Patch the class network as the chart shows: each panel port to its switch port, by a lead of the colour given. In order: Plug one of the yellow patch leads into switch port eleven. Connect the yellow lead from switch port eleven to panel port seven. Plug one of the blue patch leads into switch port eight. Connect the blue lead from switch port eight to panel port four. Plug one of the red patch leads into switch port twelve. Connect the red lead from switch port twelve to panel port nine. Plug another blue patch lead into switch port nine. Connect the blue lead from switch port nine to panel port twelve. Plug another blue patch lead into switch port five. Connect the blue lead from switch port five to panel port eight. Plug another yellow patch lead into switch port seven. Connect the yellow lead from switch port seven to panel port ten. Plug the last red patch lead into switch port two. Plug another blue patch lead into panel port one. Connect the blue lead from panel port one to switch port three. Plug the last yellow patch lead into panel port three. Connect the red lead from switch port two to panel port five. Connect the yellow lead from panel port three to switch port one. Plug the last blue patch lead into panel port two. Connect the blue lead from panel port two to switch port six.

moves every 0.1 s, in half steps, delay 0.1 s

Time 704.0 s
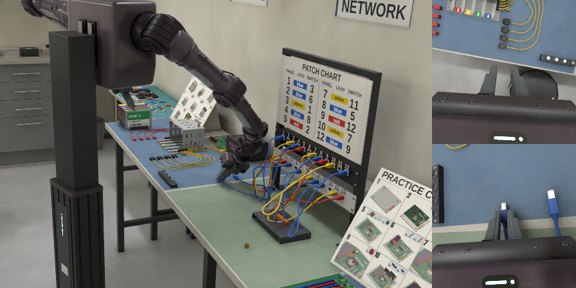C518 R512693737446576536583541537011e513587669 L418634781537591521550500414023e327530769

R487500491
hold
hold
hold
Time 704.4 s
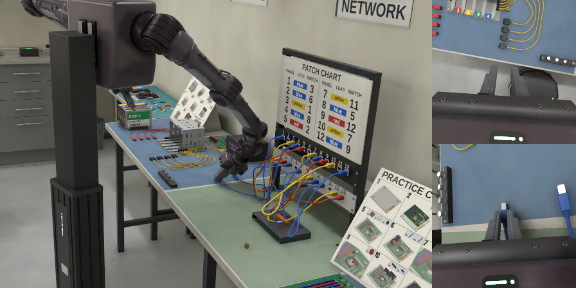C518 R511693736443575535581545537011e512587671 L418634781537591521550500414023e327530769

R487486491501494493500 L516506488501510496500
R478466488505486486500 L536516479504522490500
R481448488512482481500e547480416 L550520469504528487500
R480442487513480480500e539474427 L555522466505532486500
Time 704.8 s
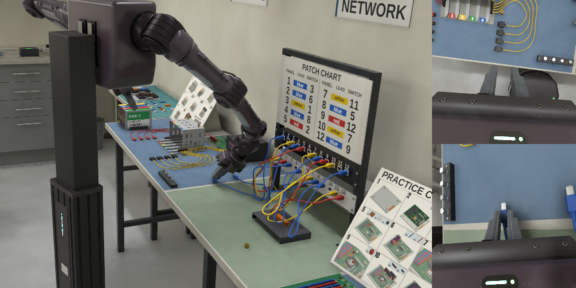C518 R508688735446578533582538543011e520585657 L423636778543588518540499409023e330533773

R478440488513480480500 L555524466504534484500
R476442491515480481500 L554524468501532484500
R474444490513482482500 L557522468501532484500
R475448488512482484500 L557522468501534484500
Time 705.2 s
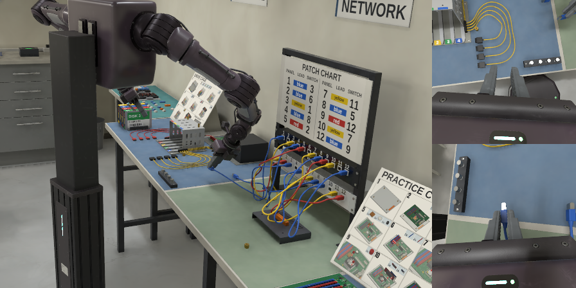C518 R503676733454582533579520558011e526580643 L436642771557582507516497401023e336542780

R481458491511486488500 L557524468498534485500
R488472492508490491500 L558524469498532485500
R494486495 L558522469498532485500
L557522468497532486500
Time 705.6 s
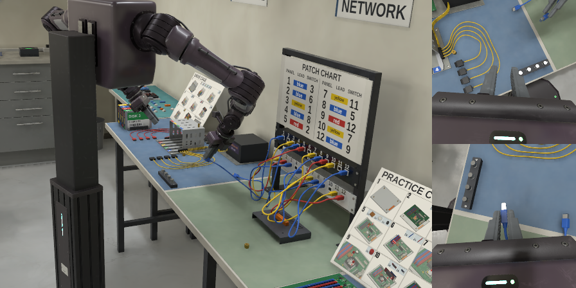C518 R499668731459584535574509567011e527577639 L449647765566575490490496401023e344552785

R499500499501500501500 L557524468494532486500
L555524469494532486500
L555524469494532486500
L557522468494532486500e569542517
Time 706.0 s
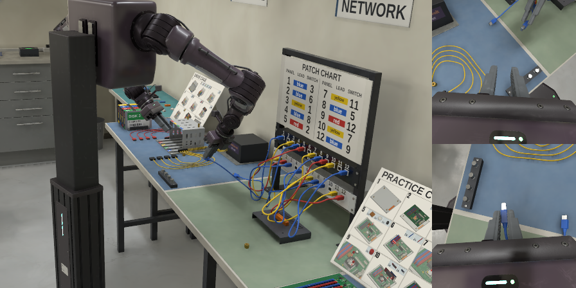C518 R499668731458584536574509567011e527578638 L462653758568566470465494407023e356562789

L558522469492532488500
R499498499 L558524469491532489500
L558524469488532489500
L557522468488532489500
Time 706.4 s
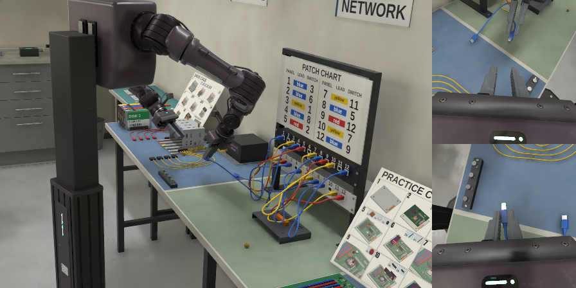C518 R499668731458584536574509567011e527578638 L475659751564557449442492419023e373572791

L554524465491528492500
L549526464494522495500
L542528460496512496500
L535528459499504499500
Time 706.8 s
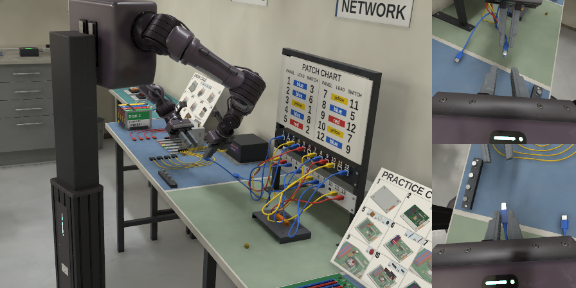C518 R499668731458584536574509567011e527578638 L487664744556549433427491432023e390579788

L525522466500502500500
L515512478
L504506490
L500502497
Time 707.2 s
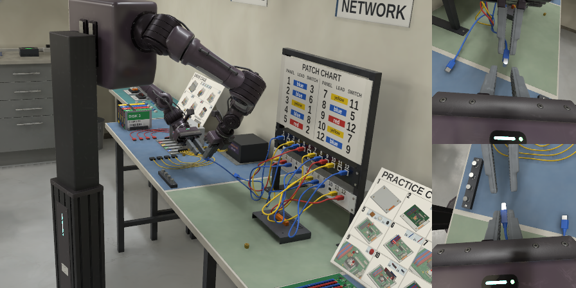C518 R499668731458583536574509567011e527578638 L493669738555548432426491434023e395583785

hold
hold
hold
hold
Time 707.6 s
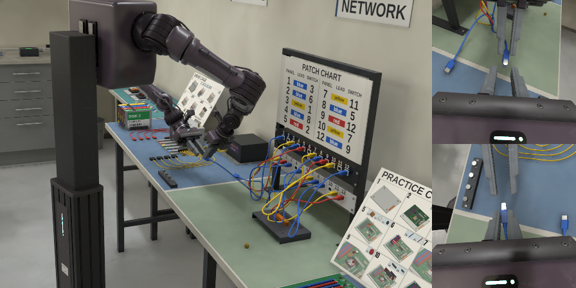C518 R499668731458583536574509567011e527578638 L493669738555548432426491433023e395583785

L497498500
R497498500 L496498502
hold
hold
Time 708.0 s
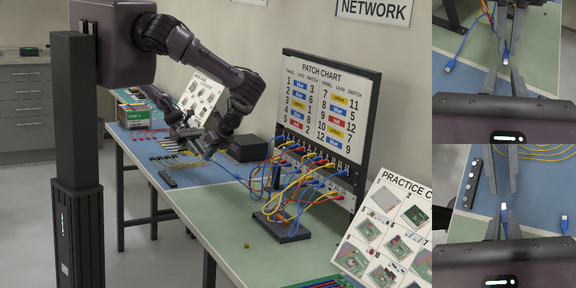C518 R499668731458583536574509567011e527578638 L492669738555549432426491433023e395583785

hold
hold
hold
hold
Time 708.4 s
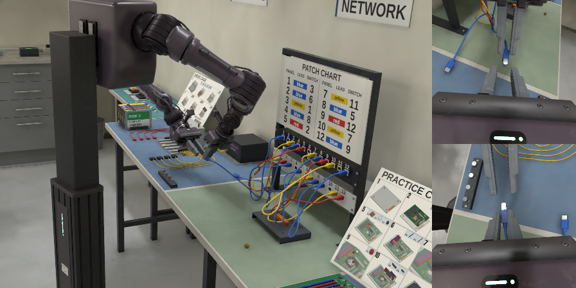C518 R499668731458583536574509567011e527578638 L492669738555549432426491433023e395583785

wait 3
L504506490499500499500
L509510481496500496500
L510512477494500495500
L510510480497500494500
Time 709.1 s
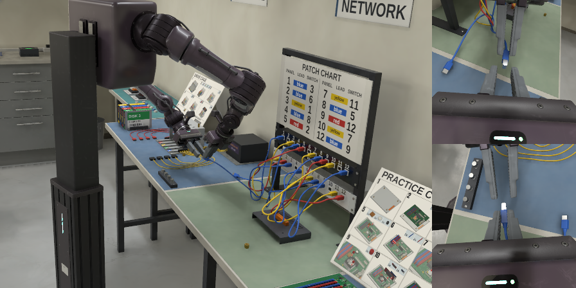C518 R499668731458584536574509567011e527578638 L494671736556546431426491434023e397586783

L504506487
L500500494499498499500
hold
L497498500500500500477
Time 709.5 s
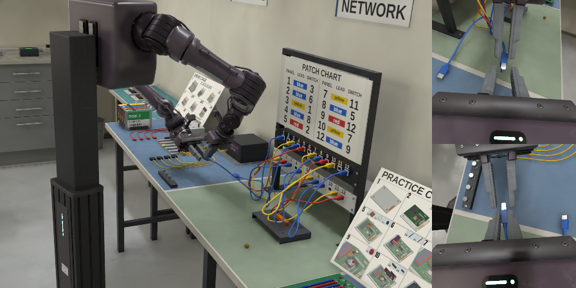C518 R499668731458583536574509567011e527578638 L495672733557544431426491433023e397587782

hold
hold
hold
hold
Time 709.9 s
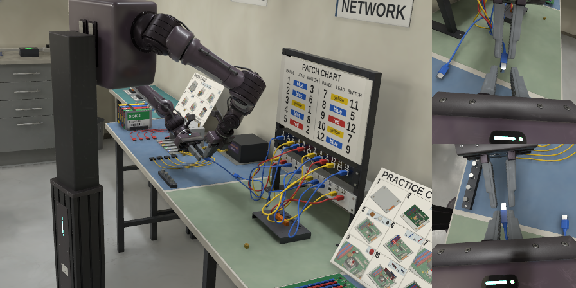C518 R499668731458583536574509567011e527578638 L495672734557544431426491433009e397587782

hold
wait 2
R500500500501500499516
L499498499
hold
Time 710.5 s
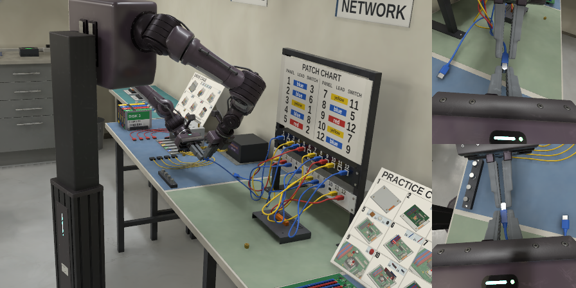C518 R499668731458583536574509567011e527578638 L495672734557544431426491433007e397587782

hold
R496498499
hold
R499498499503498494500 L497498500496500504500
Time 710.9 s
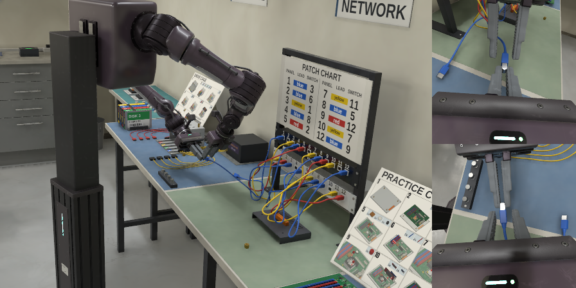C518 R499668731458583536574508567027e527578638 L495672734557544431426491433007e398587782

R500500497508498483500 L497498500488502513500
R498500496514498475500 L497496497481504518500
R498500496518496471500 L498496496478504521500
R500500497518496468500 L497498497478504524500
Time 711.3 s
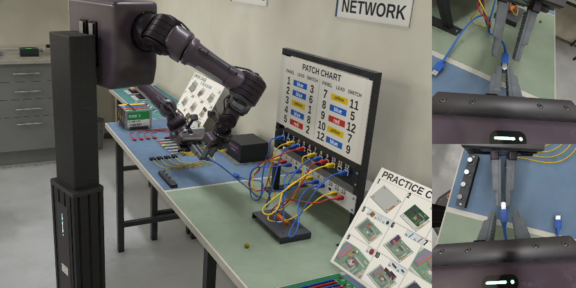C518 R499668731469585542573493568027e527578633 L495672734551542425427476436007e402587780

R500500497517498469500 L497498497478504524500
R499500499518498471500e496498475 L497498497478504524500
R497502497520498472500 L497498497478504524500
R500500497520500472500 L494498497478504524500
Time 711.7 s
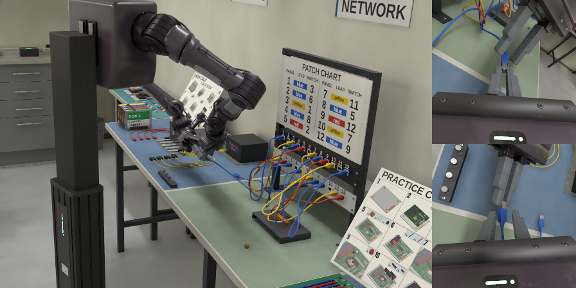C518 R499668731488584553566467567027e526578626 L495672733542537417432453444007e411587777

R500500497520500472500 L494498497478504524500
R500500497521500471500 L497498497483504522500
R500500497521500471500 L496498496485502519500
R499500499519500474500 L497498497488502513500
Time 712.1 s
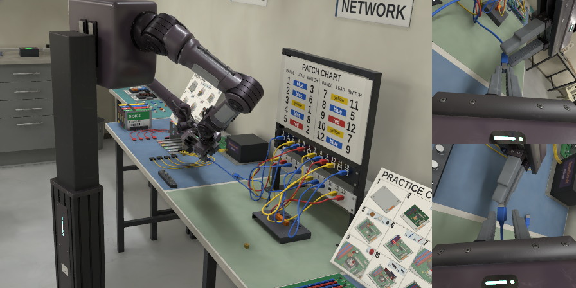C518 R500669730505575566556444560027e523580621 L495672733534531411440434455007e420588771

R499500499517502478500 L496498499
R499500499515502484500
R497498500
hold
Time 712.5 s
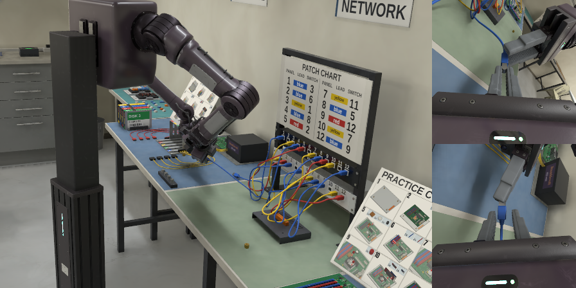C518 R500669730515566574548430553027e520583620 L495671733532528410443430458007e423588769

hold
hold
hold
hold
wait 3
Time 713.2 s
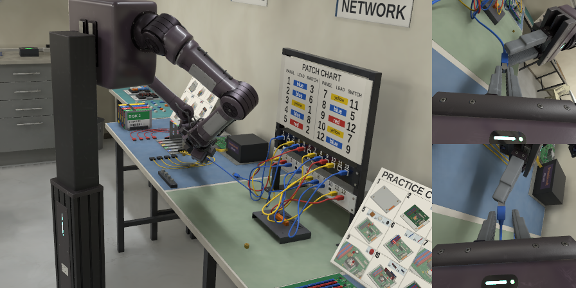C518 R500669730516566574548430553027e520583620 L495672733532529410443430458007e423588769

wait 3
R496500499
R496502496499500499473
R496502496
R496500499
hold
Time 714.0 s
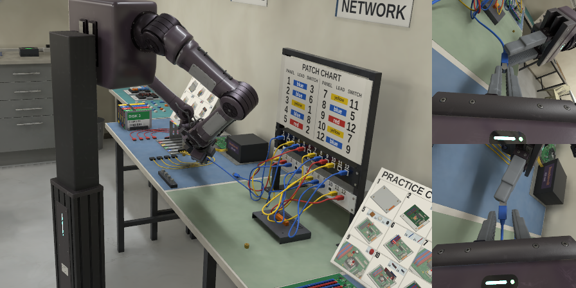C518 R500669729516566573547430553027e520584620 L495672733532529410443430458007e423588769

hold
hold
hold
hold
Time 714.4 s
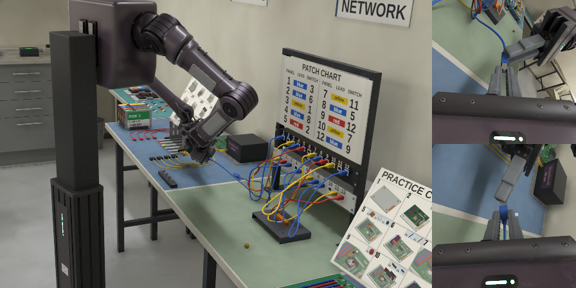C518 R500669729516566573547430553013e520584620 L495672733532529410443430458007e423588769

L499496499500500500516
hold
hold
hold
hold
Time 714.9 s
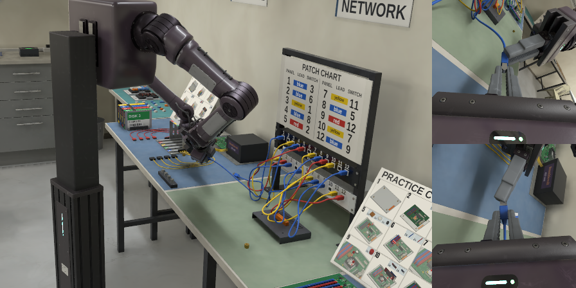C518 R500669729516566573547430553013e520584620 L495671733532529410443430458018e423588769

L496498499
R501496499499504501500 L491494510
R506488497495514509500 L483488528501500499500
R508482497491522513500 L474482544507498495500
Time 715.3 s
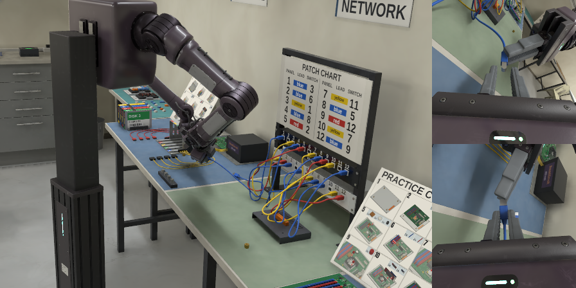C518 R501669729517568571552432552013e520583620 L493670736532529410443430457023e421587771

R510480495491526516500 L464478548514496491500
R510478495491528519500e509490502 L457474547519496485500
R511478494490530520500 L454470545525496482500e408464562
R514478494492530520500 L454470542529494480500
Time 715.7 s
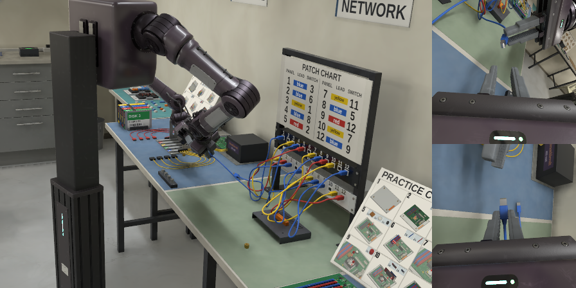C518 R503664728521576562571445543013e521581619 L485665747538538416438443446023e404581785

R512478492494530522500 L454470539530494482500
R512478492494530522500 L454472536529494483500
R515480492495530520500 L455472537530492484500
R518480492498530520500 L454474539529490486500
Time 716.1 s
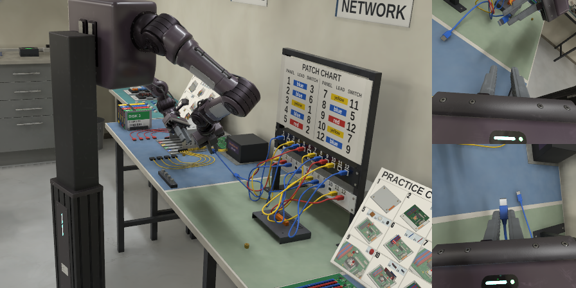C518 R507660727522582553587459527013e521581618 L475659756548551429435466431023e382572792

R520478493499532518500 L454474539531490487500
R524478492501532517500 L455474537531490487500
R525476490504532517500 L458472537531490487500
R527476492504532517500 L465478530527492492500
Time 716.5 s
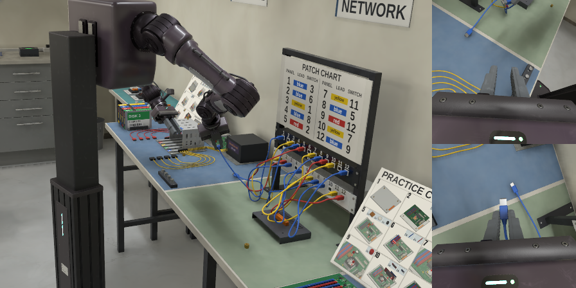C518 R512655726523584549596472504013e521581617 L465654765559561447439490421023e364563792

R527478492504534517500 L474484520520494493500
R527478492505534515500 L485490511511496497500
R527478492505534515500
R528478490506532514500
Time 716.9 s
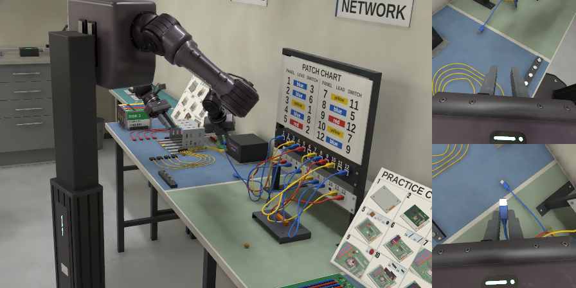C518 R518650724525586545596484478013e520581616 L461651768562564455441500419023e358559791

R529478486508532512500e504490496 L499500499
R533474476506534511500
R539470466506536508500
R543470456504536504500
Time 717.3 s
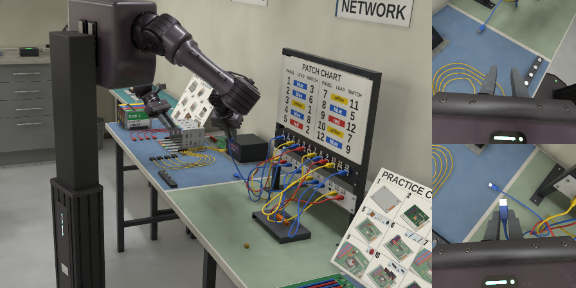C518 R526644719529586543588494453013e521578613 L461652768562564455441500419023e358560791

R547470448503536503500
R550468448503536503500
R550470448501538501500
R549470447501538501500
